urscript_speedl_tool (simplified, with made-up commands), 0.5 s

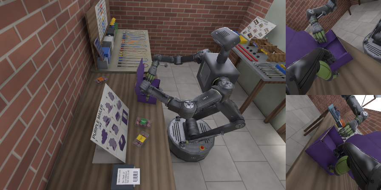R 100 851 1098, -34 92 -21, -8 -25 -96, 35, tips 16 25 124, 21 76 126, 4 73 125, -12 71 122, -27 73 109. L 72 813 849, -2 100 2, -20 2 -98, 33, tips 15 -23 124, 21 -72 125, 4 -70 126, -12 -71 122, -27 -73 110. Base. Camera 905, 3 68 73, 100 -4 0

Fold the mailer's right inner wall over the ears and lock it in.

right: speedl(in_tool([0.000, -0.008, 0.046, 0.48, -0.43, -0.09]), a=5)
right: rq_move(218)
right: set_thumb([0.000, 0.012, -0.002])
right: set_index([0.000, -0.008, 0.000])
right: set_middle([0.000, -0.006, -0.002])
right: set_ring([0.000, -0.005, 0.000])
right: set_little([0.000, -0.005, 0.000])
left: speedl(in_tool([-0.001, 0.001, 0.000, 0.00, 0.00, 0.00]), a=5)
left: rq_move(160)
left: set_thumb([0.000, 0.000, 0.000])
left: set_index([0.000, 0.000, 0.000])
left: set_middle([0.000, 0.000, 0.000])
left: set_ring([0.000, 0.000, 0.000])
left: set_little([0.000, 0.000, 0.000])
set_base([0.000, 0.000, 0.000])
